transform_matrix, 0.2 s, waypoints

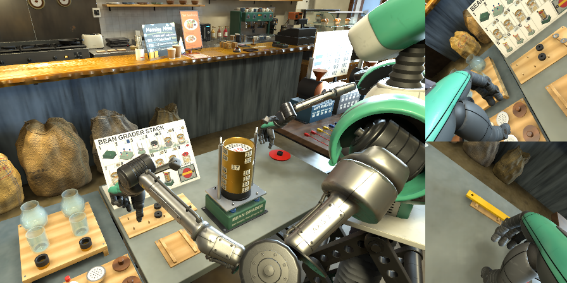R 455 -410 168, -2 1 -100, 87 -49 -3, 43, tips 15 18 124, 21 75 125, 4 76 125, -13 78 122, -28 80 109. L 548 352 265, 0 1 -100, -91 41 0, 37, tips 15 -21 125, 24 -73 126, 6 -73 125, -10 -40 66, -21 -39 59. Base. Camera 64 758 790, 45 -77 -45, -86 -52 1
right matrix: 0.488 0.873 -0.024 0.455 0.873 -0.488 0.009 -0.410 -0.004 -0.025 -1.000 0.168; gripper: 0.043; thumb: 0.015 0.018 0.124; index: 0.021 0.075 0.125; middle: 0.004 0.076 0.125; ring: -0.013 0.078 0.122; little: -0.028 0.080 0.109
left matrix: -0.413 -0.911 -0.001 0.548 -0.911 0.413 0.007 0.352 -0.006 0.003 -1.000 0.265; gripper: 0.037; thumb: 0.015 -0.021 0.125; index: 0.024 -0.073 0.126; middle: 0.006 -0.073 0.125; ring: -0.010 -0.040 0.066; little: -0.021 -0.039 0.059
base: 0.000 0.000 0.000

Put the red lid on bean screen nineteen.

right matrix: 0.492 0.871 -0.016 0.454 0.871 -0.492 0.006 -0.505 -0.002 -0.017 -1.000 0.118; gripper: 0.046; thumb: 0.015 0.016 0.124; index: 0.021 0.077 0.126; middle: 0.004 0.077 0.125; ring: -0.013 0.078 0.121; little: -0.028 0.079 0.109
left matrix: -0.413 -0.911 -0.001 0.548 -0.911 0.413 -0.006 0.351 0.006 -0.002 -1.000 0.265; gripper: 0.036; index: 0.024 -0.073 0.125; middle: 0.006 -0.073 0.126
base: 0.000 -0.001 -0.001
